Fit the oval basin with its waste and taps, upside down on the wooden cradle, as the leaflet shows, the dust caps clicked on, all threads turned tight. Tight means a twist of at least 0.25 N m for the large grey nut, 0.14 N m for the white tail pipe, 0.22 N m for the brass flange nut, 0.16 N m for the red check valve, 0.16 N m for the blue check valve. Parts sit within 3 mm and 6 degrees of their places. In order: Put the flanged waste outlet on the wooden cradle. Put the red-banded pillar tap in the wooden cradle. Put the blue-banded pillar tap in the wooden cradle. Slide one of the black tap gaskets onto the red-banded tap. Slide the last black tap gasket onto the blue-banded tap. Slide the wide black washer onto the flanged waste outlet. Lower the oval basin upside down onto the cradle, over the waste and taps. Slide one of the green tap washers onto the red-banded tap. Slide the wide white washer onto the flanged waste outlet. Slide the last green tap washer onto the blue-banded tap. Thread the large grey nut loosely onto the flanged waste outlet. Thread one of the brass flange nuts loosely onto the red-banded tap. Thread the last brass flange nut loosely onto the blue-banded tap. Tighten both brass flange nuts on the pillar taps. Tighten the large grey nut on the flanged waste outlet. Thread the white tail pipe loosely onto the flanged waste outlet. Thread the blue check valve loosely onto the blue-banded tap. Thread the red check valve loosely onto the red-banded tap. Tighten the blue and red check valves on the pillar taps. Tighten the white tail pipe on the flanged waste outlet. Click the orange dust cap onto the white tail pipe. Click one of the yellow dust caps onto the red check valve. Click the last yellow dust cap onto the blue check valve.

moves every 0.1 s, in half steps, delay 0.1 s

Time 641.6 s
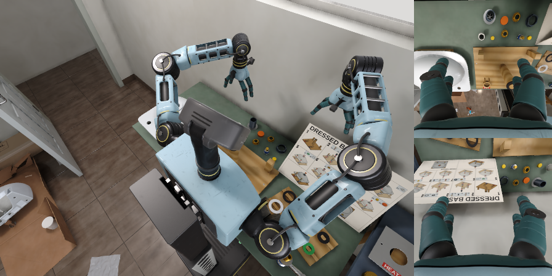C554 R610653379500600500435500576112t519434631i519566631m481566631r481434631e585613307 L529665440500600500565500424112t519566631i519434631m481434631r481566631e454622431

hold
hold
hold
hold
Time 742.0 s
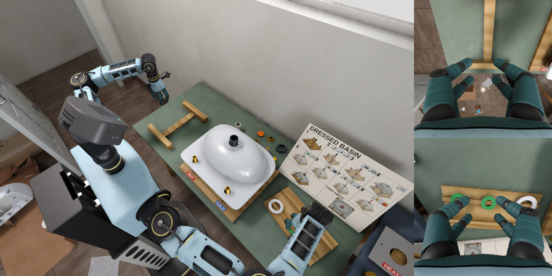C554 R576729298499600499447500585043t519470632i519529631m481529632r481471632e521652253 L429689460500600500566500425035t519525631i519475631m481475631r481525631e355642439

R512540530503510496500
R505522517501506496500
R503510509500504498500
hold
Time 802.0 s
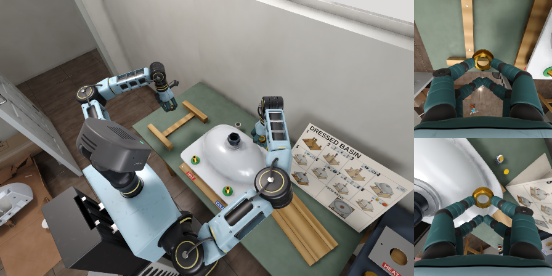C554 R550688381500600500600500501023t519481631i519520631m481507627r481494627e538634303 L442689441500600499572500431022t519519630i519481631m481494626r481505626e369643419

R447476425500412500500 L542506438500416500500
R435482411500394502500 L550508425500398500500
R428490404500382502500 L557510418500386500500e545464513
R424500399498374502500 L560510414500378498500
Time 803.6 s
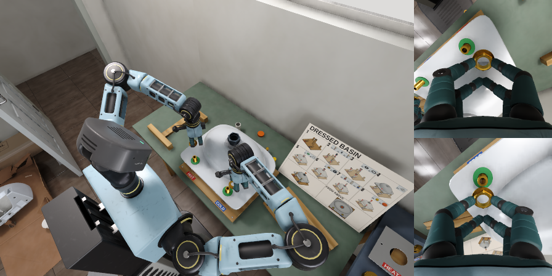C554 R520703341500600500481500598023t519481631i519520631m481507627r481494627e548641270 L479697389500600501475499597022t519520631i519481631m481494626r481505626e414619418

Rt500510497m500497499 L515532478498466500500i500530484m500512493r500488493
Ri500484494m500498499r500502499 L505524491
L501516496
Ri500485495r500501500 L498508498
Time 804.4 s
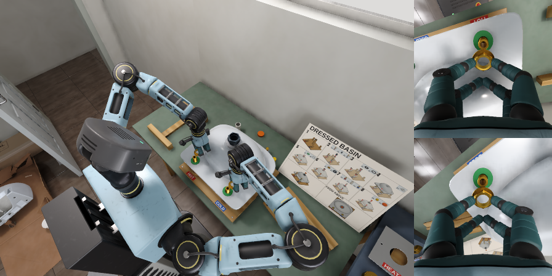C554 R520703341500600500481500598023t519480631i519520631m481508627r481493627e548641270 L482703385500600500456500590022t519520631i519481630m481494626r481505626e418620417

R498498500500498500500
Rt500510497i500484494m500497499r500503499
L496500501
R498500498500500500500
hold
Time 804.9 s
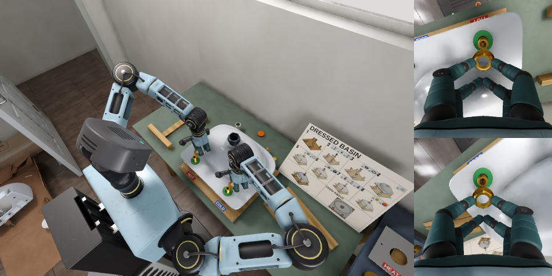C554 R520703341500600500480500598023t519481631i519520631m481507627r481494627e548641270 L482703385500600500456500590022t519520631i519481630m481494626r481505626e418620417

hold
hold
R490502498500494500500i500485495m500498500r500501499 L492502497500490500500
R482506497500488500500 L485506494500478500500
R476508498500484500500 L477510492500472500500
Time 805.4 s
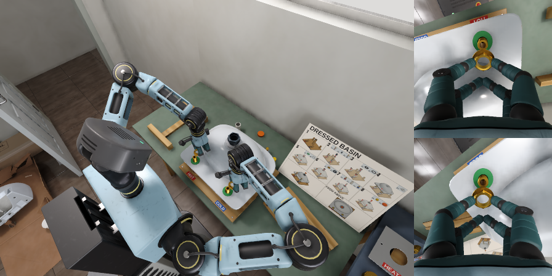C554 R519704341500600500478500598023t519481631i519520631m481507628r481493627e548641271 L481704385500600500451500587022t519520631i519481630m481494626r481505626e417620417

R476510498500482500500 L475512492500468500500
R474510498500482500500 L473512492500468502500
R476512498500484500500t500509497i500486495m500500499r500501500 L477512494500470502500
R482514497500488500500 L483512495500478500500i500529486m500512494r500488494e499494496
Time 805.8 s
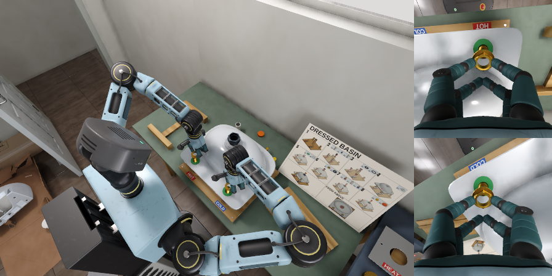C554 R515706341500600500468500595023t519481631i519520631m481507628r481493627e548641273 L477706384500600500436500577022t519520631i519481630m481494626r481505626e416619418

R490514498 L490514497
R496516497i500485495m500499499 L494516497
R498516498t500510497i500484494m500497499r500502499 L498516498
Ri500483494r500503499 L498512500
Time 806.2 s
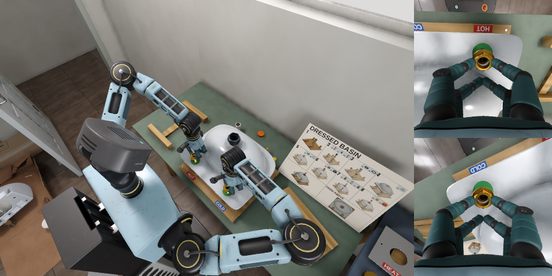C554 R514708341500600500465500594023t519481631i519520631m481508627r481493628e548643274 L476709383500600500432500574022t519520631i519481631m481494626r481505626e416619417

R498506500m500496499r500503498 L498506500
Rm500497499 Lt500483494i500529486m500511494r500489494
Lt500484494i500528486r500490494
Lm500510494
hold
R498502498500508500500 L498502500500510500500
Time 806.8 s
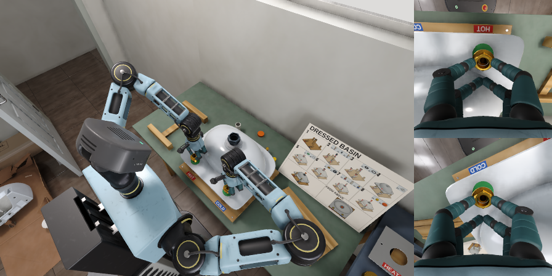C554 R514709341500600500465500594023t519481631i519520631m481507627r481494627e549643274 L476709383500600500432500574022t519520630i519481631m481494626r481505626e417619417

R499502496500524500500 L500502498500524500500
R500502490500554500500 L501502492500554500500t500483494i500529485m500512494r500488494
R498502484500592500500e498494488 L504502486500594500500
R497502479500624500500 L503502480500626500500
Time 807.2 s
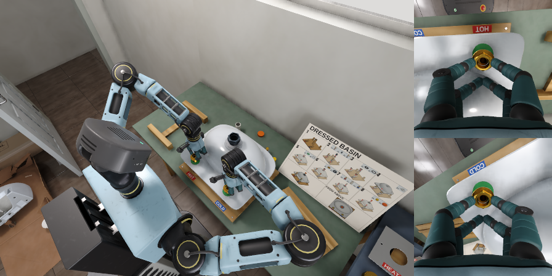C554 R514709340500600500483500599023t518481631i519520631m481507627r481493627e549643272 L476709383500600500447500585022t519519630i519481631m481494626r481505626e417621418

R493502477500642500500 L500502476500642498500e511518506
R488502476500648500500 L496502475500648498500e511516506
R483502479500648500500 L489502476500650500500e507516507
R478502483498648500500 L485504478500652500500i500528486m500511494r500490494e503518509
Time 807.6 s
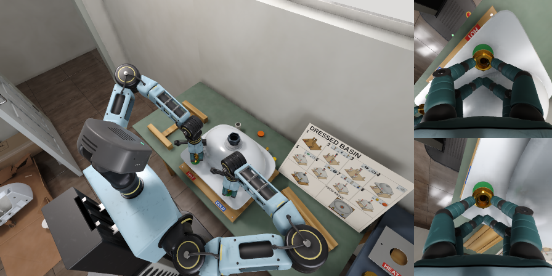C554 R513709336499600501558500582023t518481631i519520631m481507627r481493627e548642269 L477709379500600500523500597022t519520631i519481631m481494626r481505626e419623419

R476502486498650500500 L481502481500652500500e497518510
R473502492498650500500 L478502485498652500500e490518511
R472502496500650500500 L476502488498650500500e486520512
R471502502500648500500 L473502494498650500500e482520511
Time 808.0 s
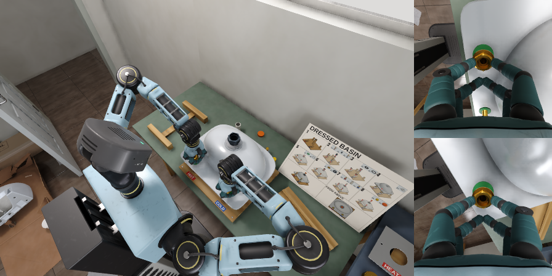C554 R510709334500600500600500510023t518481631i519520631m481507627r481493627e548641270 L474709376500600500589500545022t519520631i519481631m481494626r481505626e418626420

R473502506500648500500 L472504500500650500500e478520513
R476502511498648502500 L471504504500650502500e478520513
R478502515500650502500 L474502508500650502500e474520514
R483502520500650500500 L476502514500650502500e472518512
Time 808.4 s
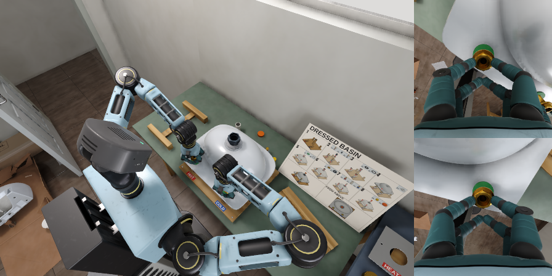C554 R506709335500600500573500432023t518481631i519520631m481507627r481493627e548640274 L471710376500600500592500462022t519520631i519481630m481494626r481505626e414629422

R486502522500650500500 L479502517500650502500e472518512
R492502523500648500500 L483504522500650502500e472520512
R496502524500648502500 L488504523500650500500e476518509
R503502523500648502500 L494504523500650500500e481514507
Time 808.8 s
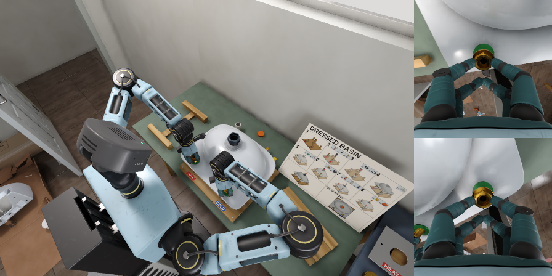C554 R504710339500600500496500400023t518481631i519520631m481507627r481493627e547639279 L468710379500600500531500405022t519520631i519481630m481494626r481505626e410632424

R507502521500648500500 L498502524500650500500e487514504
R511504518500650500500 L505502523502650502500e495516505
R516504515500650500500 L509502522502650502500e499512504
R519502511500650500500 L513502518500650500500e504510503
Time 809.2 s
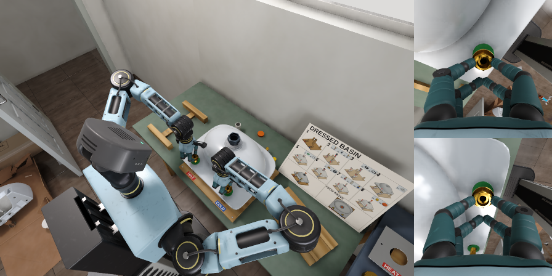C554 R506710343500600500422500437023t518480631i519520631m481507627r481493627e547638281 L468710383500600500449500414022t519520631i519481631m481494626r481505626e408634425

R521502505500648500500 L516504513500652500500e510508502
R522502501500648500500 L519504509500652500500e516508500
R523502495500650500500 L520502503502650500500e522508499
R517502495500624500500 L516502500502624500500e522510499
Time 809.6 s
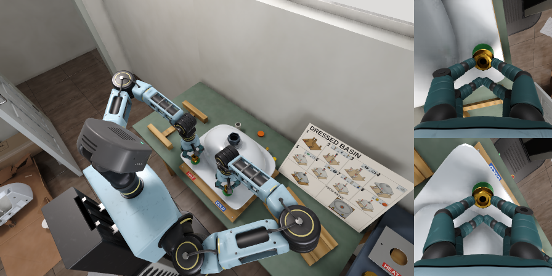C554 R510710344500600500401500517023t518480631i519520631m481507627r481493627e547637279 L472710385500600499401500484022t519520631i519481631m481494626r481505626e410635425

R511502496502578500500 L510502500500580500500e514504500
hold
R500502498500512500500
R498502500500504500500
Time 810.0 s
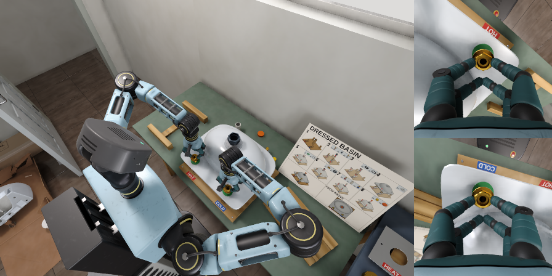C554 R512710343500600500418500558023t518480631i519520631m481507627r481493627e547637278 L474710385500600499404500528022t519519631i519481631m481494626r481505626e411635425

Li501528487m500510495
hold
Rt500508498i500487496 Lt500488496i501521491m500508496r500492496
R498500498500498500500t500503499i500496499m500499500r500501500 L496502499502498498500t500496499i500507498m500503499r500497499
R496500497500496500500t500499500i500501500m500501500r500499500 L496502497502496498500t500501500i500499500m500499500r500501500
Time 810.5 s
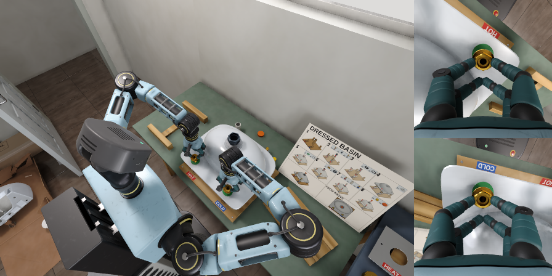C554 R512710343500600500419500558024t518480631i519520631m481507627r481493627e547637278 L474710385500600500404500528023t519520631i519480631m481494626r481506626e411635425

R496500497500496500500t500497500i500503500m500503500r500497500 L498502498502494500500t500503500i500497500m500497500r500503500
R496500497500488500500t500495500i500505500m500505500r500495500 L496502497500486500500t500505500i500496500m500495500r500505500
R490500500500448500500t500492499i500508499m500514502r500486502 L490500498500448500500t500508500i500493500m500487502r500514502
R483498504500402500500t500493500i500506500m500515503r500485503 L482500497500404500500t500508500i500492500m500485503r500515503
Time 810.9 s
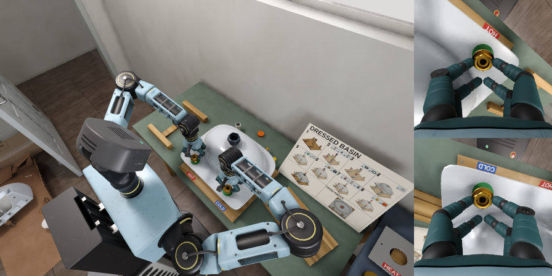C554 R511710343500600500413500550034t518474631i519525631m481513628r481488628e547637278 L473711385500600500402500518033t519525631i519476631m481488627r481512627e411635425

R477498503500370500500t500498500i500502500m500513503r500487503 L478500497500370500500t500504500m500487503r500513503e486494500
R476498500502356500500t500502500r500492502 L477500492500356500500t500499500i500499500m500492502r500509502e488492498
R475500494502352500500m500504501 L478498486500352500500i500502501m500495502r500505502e490490498
R477500490502350500500 L480498483500350500500i500502500e494490497
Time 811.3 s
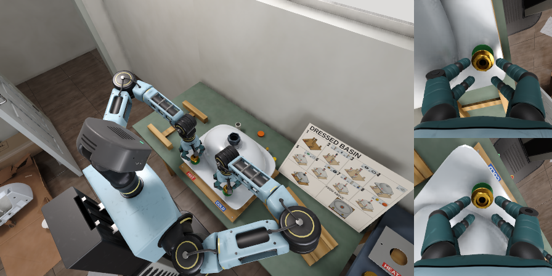C554 R508710343500600500403500474038t518473631i519527631m481525631r481475631e547638280 L470711384500600500417500444040t519528631i519472631m481475630r481525630e409634425

R480500485500350500500m500502500r500498500 L485498479500350500500r500502501e503490496
R483500481500350500500 L489500478500350500500i500501500e509490495
R487500478500350500500 L494500475500350500500e515488494
R491500476500350500500 L498500475500350500500e519488493
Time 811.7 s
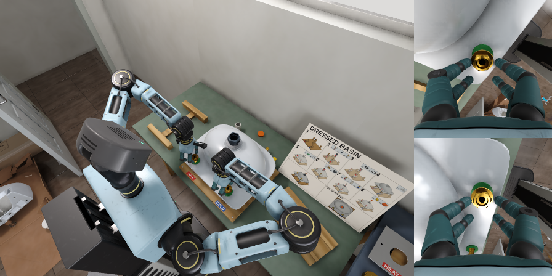C554 R505710341500600500457500410037t518473631i519527631m481527631r481473631e547639279 L468711381500600500489500401038t519527631i519473631m481474631r481526631e409632424

R496498475500350500500 L504500474500350500500e523488493
R502498476500350500500 L508498477500350500500e528486490
R506500477500350500500 L513498480500350500500e530486490
R512500477500350500500 L517498484500350500500e530486488
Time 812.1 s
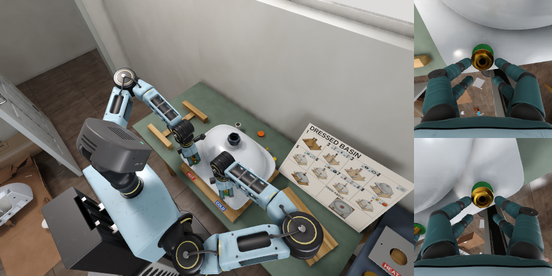C554 R505710337500600500542500409037t518474631i519527631m481527631r481473631e548640276 L469711377500600500569500427038t519527631i519473631m481474631r481526631e414630423

R515500480500350500500 L520500489500350500500e528486488
R519500485500350500500 L522500491500350500500e526486490
R520500491500350500500 L523500497500350500500e524486489
R521498495500350500500 L522500501500350500500e522488489
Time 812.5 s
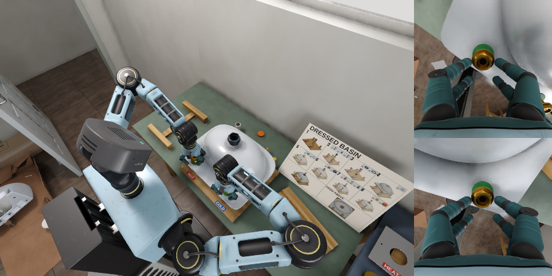C554 R508710334500600500596500473037t518474631i519527631m481527631r481473631e548641271 L473711375500600500600500506038t519527631i519473631m481474631r481526631e418628421

R522498501500350500500 L519500507500350500500e516486490
R521498505500350500500 L518498513500350500500e509486491
R519500511500350500500 L514498516500350500500e505486493
R516500515500350500500 L511498520500350500500e501486492
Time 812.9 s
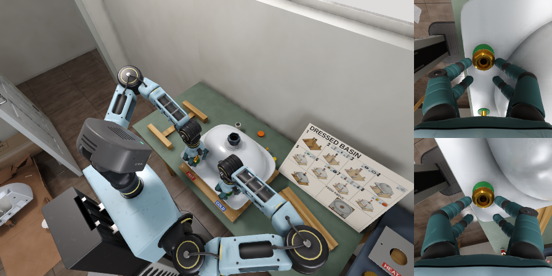C554 R512710335500600500583500556037t518474631i519527631m481527631r481473631e548642269 L476711377500600500560500580038t519527631i519473631m481474631r481526631e420625419

R511500518500350500500 L505500521500350500500
R509500520500358500500 L501500522502358500500
R504498513500398500500 L500500516502398500500
hold
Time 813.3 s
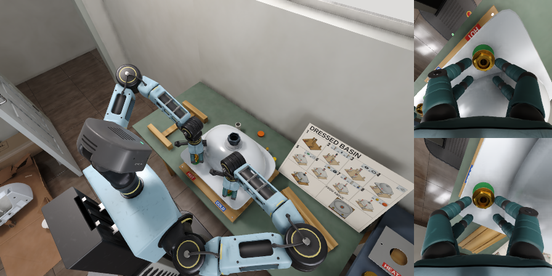C554 R514710338500600500518500598037t518474631i519527631m481527631r481473631e549643271 L477711381500600500485500599038t519527631i519473631m481474631r481526631e419623418

R500498502 L498498502500480500500
hold
R498500500500498500500
hold
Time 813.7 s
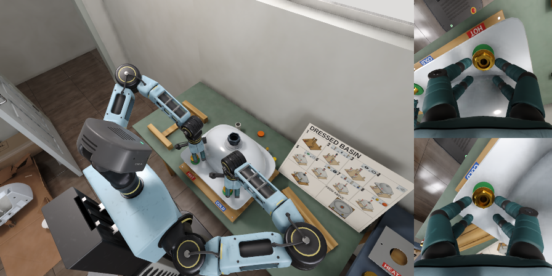C554 R514710338500600500509500600037t518474631i519527631m481527631r481473631e549643271 L477711381500600500476500597038t519527631i519473631m481474631r481526631e419623418

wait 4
R498500500
hold
hold
R498498500502502500500t500510500i500490500m500490500r500510500 L498500498500502500500t500489500i500505500m500505500r500495500
R498498500502504500500t500507499i500489498m500490498r500510498 L498502498500504498500
R498498498500506500500t500503500i500496500m500497500r500503500 L498502498500506498500t500496500i500505500m500505500r500495500
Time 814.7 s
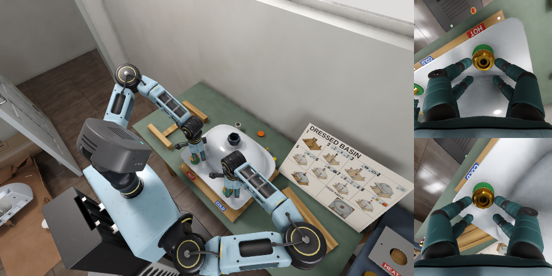C554 R514710338500600500509500600028t518478631i519523631m481523631r481477631e549643271 L477711381500600500477500597031t519522631i519475631m481476631r481525631e419623418

R498500498500508500500m500496500r500504500e500494500 L498502498500506500500t500503500i500505500m500505500r500495500
R499500496500510500500t500506499i500492498m500494499r500506499 L499502496500510500500i500500499m500505500r500495500
R499500496500520500500t500517493i500474489m500477490r500523490 L499502494500520500500t500494499i500507498m500507498r500493498
R496500489500558500500t500526488i500461478m500465480r500534480 L498502490500558500500t500492498i500509497m500507497r500493497
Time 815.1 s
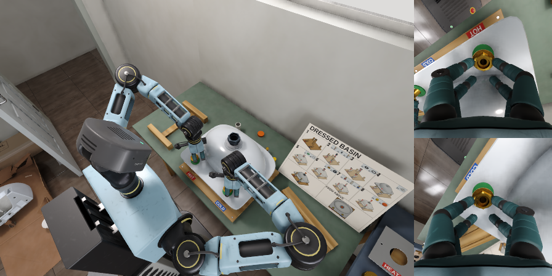C554 R514710338500600500514500599025t518480631i519521631m481516630r481484630e549643271 L477711381500600500482500598030t519524631i519478631m481482631r481519631e419623418

R492500485500600500500t500526487i500459475m500469480r500531480 L496502483500600500500
R487500482500632500500t500526488i500460477m500477486r500522486e500496490 L495502477500632500500t499492498i500509497m500505498r500495498
R483500481500644500500t501524489i500462479m500480488r500520488e499494496 L489502476500646500500i500511497m500505499r500496499e506514503
R478500485498648500500i500464480m500481489r500519489e498494500 L485504478500650500500t500491498i500512497m500505499r500495499e501512506
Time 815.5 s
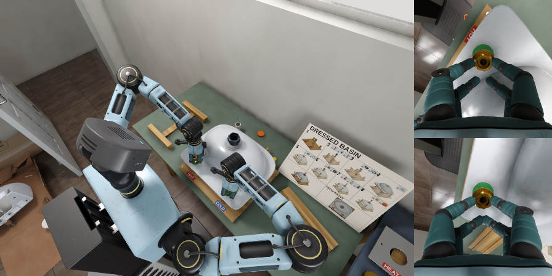C554 R513710336500600501565499576022t518481630i519519631m481505626r481495625e548642269 L477711379500600500536500593025t519521631i519480630m481488628r481512628e420625419

R476500488500650500500t500522490i500465481m500482489r500518489e499496506 L481504481498652500500t500490497i500513496m500505498r500495498e495514507
R475500494500650500500t500521491i500466482m500483490r500517490e500496512 L478504485498652500500t500489497i500515495m500505498r500495498
R474500498500650502500t500520492i500467484m500484491r500516491e497496518 L475504490498652500500t500488497i500516495m500505498r500495498
R475500504500650502500i500468484m500485491r500515492e499498522 L475504494498652500500t500488496i500518494m500505498r500495498
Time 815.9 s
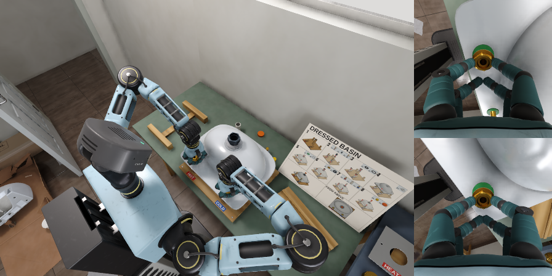C554 R509711334501600501600499500022t518481630i519519631m481505626r481495626e548641271 L474711376500600501595500533024t519520631i519480630m481493627r481507627e419627420

R474500508500650502500e498496526 L474504500500650500500t500487496i500519493m500506498r500494498
R478502513500650500500t500519492i500469485m500486492r500514492e497494530 L475504506500650500500t499486495i500521492m500506497r500493497
R481502515500650500500t500519493e498494528 L476504511500650500500i500522491m500507496
R485502520500650500500t500518493i500470486m500487493r500513493e497498530 L479504515500652502500t500485495i500523491m500509496r500492496
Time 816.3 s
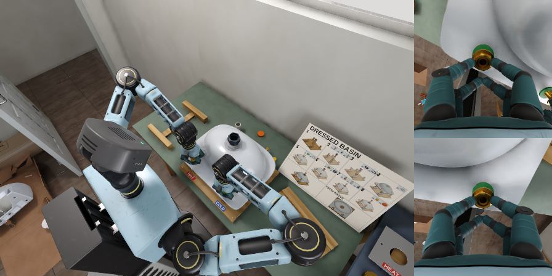C554 R506711336500600500565500424022t519481630i519519631m481505626r481494626e548640275 L470711376500600501586500449023t519519630i519480630m481494627r481506627e415629422

R491500521502650500500e496496526 L483504518500652502500t500484494i500525490m500509495r500490495
R495500521502650500500i500471486e497496522 L489504521498652502500i500526489m500510495
R501500522502648500500m500488493e497496518 L495504521498652502500t500483494m500511494r500488494
R505500521502650500500r500512493e498496514 L499504522500652500500t500482493i500528488m500512493r500487493
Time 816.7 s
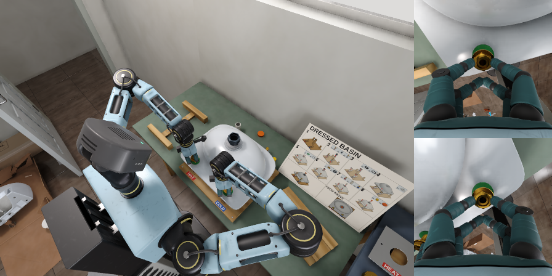C554 R505711340501600500484500401022t519481630i519519631m481505626r481494626e547640279 L468711379500600500517500401023t519519630i519480630m481494626r481506627e410632424

R509502520500650500500e498496512 L505504521500652500500i500529487m500513493
R514502516500650500500e499496506 L509504520500652500500i500528487
R518500513500650500500e500498500 L513504518500652502500
R521500507502650500500e501498492 L518504513500650500500i500527488m500512493r500488493
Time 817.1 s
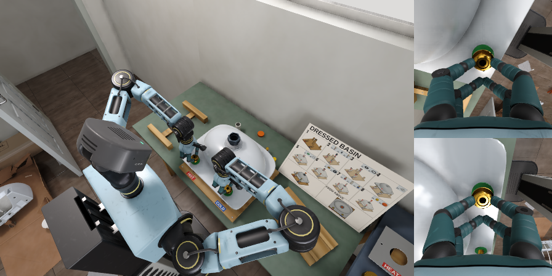C554 R507711343500600500415500448022t519481630i519519631m481505626r481494626e547639281 L469711383500600500435500424023t519519630i519480630m481495626r481506626e409634425

R522500501502650500500e499496492 L521504509500650500500t500483494r500488494
R521500497502650500500 L522504503500652500500
R519500493500642500500 L522504499502644500500
R513500494500602500500 L515502496502604500500
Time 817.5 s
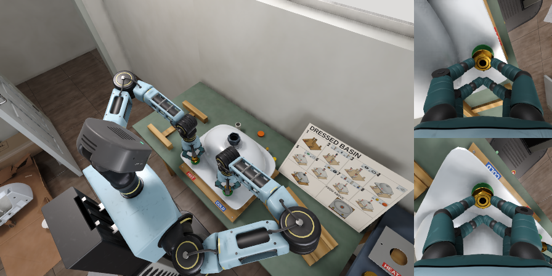C554 R510711343500600500405500531022t519481630i519519631m481505626r481494626e547638278 L472712385500600500400500500023t519519630i519480630m481495626r481506627e411635425

R507500495500556500500 L509502497
Li500526489m500511494r500489494
L500502498500506500500
Lt500484494
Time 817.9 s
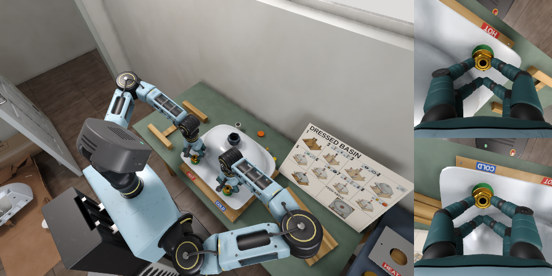C554 R512711343500600500421500561022t519481630i519519631m481505626r481494626e547639277 L474712385500600500406500533023t519519630i519480630m481495626r481506627e412636425

Lr500490494
Li500525489
R498500500t500509497i500485495m500494497r500506497 Lt500492498i500513496m500505498r500495498
R498500500500498500500t499500500i500501500m500499500r500499500 L498502498500498500500t500499500i500499500m500499500r500500501
R498500500500496500500t500498500i500502500m500502500r500498500 L498502498500496500500t500502500i500498500m500498500r500502500
R498500500500494500500t500496500i500504500m500504500r500496500 L498502498500494498500t500504500i500496500m500496500r500504500
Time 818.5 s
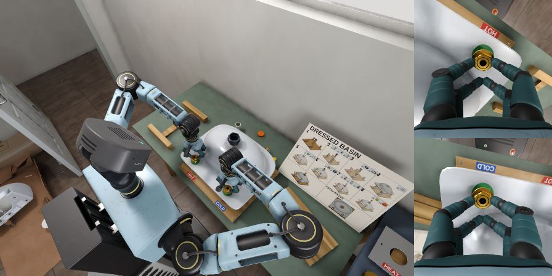C554 R512711343500600500420500560025t518479631i519520631m481506627r481493627e547639277 L474712385500600500406500533025t519520631i519479631m481493627r481507627e412636425

R494500501500470500500t500493500i500507500m500513502r500489502 L494502499500468498500t500507500i500493500m500488502r500512502
R487500504500426500500t500493500i500507500m500515503r500486503 L486502500500424500500t500508500i500492500m500485503r500515503e492494499
R479498505500384500500t500498500i500503500m500514503r500487503 L480500499500384500500t499507500m500486503r500514503e488490498
R475498502500360500500m500510502r500490502 L476498496500360500500t499502500i500500501m500490502r500510502e486488498
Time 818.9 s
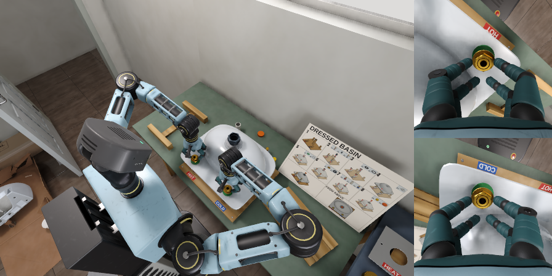C554 R511712343500600500408500539039t518472631i519527631m481518629r481482629e547639279 L473712385500600500400500509039t519528631i519472631m481482629r481518629e411635425

R474498498500352500500r500494502 L477498490500352500500t500498500e486490500
R477500492502350500500m500504501 L478500486500350500500e492492499
R479500489502350500500r500498501 L482500483500350500500i500501500m500498501e498492498
R480500483500350500500 L485500479500350500500e505492497
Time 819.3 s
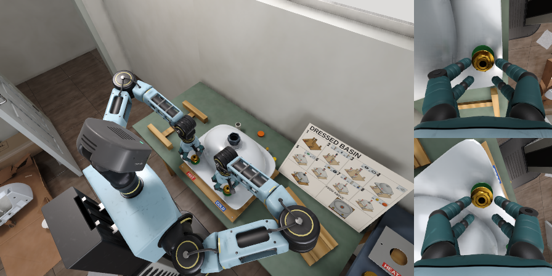C554 R507711343500600500410500457037t518473631i519527631m481525631r481475631e547640280 L469712383500600500428500431038t519527631i519473631m481475630r481525631e409634425

R483500479500350498500r500499500 L489498476500348500500r500501500e511492496
R487500478500350498500 L496498475500348500500e517490495
R493500477500350500500 L502498474500348500500e523492493
R500500476500350500500 L506500475500350500500e526488492
